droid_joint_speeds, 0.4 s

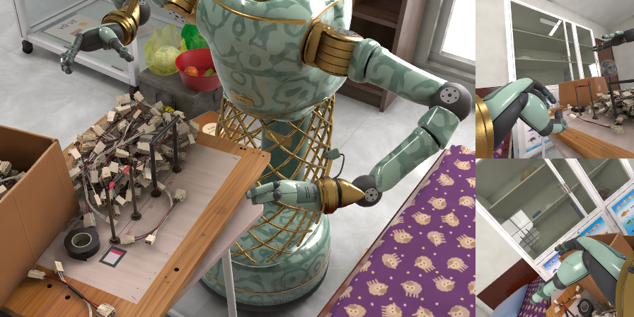R joints 145 53 47 143 11 61 20, 432 -90 323, 61 79 -4, 79 -61 4, 81, tips 13 -10 103, 18 89 104, 3 90 105. L joints 107 88 38 112 42 -36 -114, 379 186 118, 26 -83 -49, -77 12 -62, 9, tips 14 -23 90, 15 -53 91, 5 -36 62. Torso joints 362. Camera 1045 581 855, -65 -41 -64, -55 83 2

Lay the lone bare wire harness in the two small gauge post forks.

[0.00, 0.00, 0.00, 0.00, 0.00, 0.00, 0.00, 0.00, 0.000, 0.000, 0.000, 0.000, 0.000, 0.000, 0.000, 0.000, 0.000, 0.06, -0.31, 0.07, 0.03, -0.19, 0.24, -0.29, 0.88, -0.001, 0.007, 0.004, -0.003, -0.014, 0.005, 0.000, -0.002, 0.003, 0.000]
